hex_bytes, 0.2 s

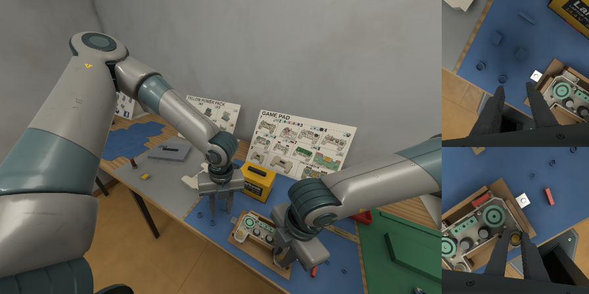R 175 502 174, 0 100 0, 32 0 -95, 21. L -1 464 295, 0 100 0, 99 0 15, 40. Base. Camera 545, 0 56 83, 100 0 0

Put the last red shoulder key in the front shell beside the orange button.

8027FF7D3800800800C00800800800800800800B01800800800
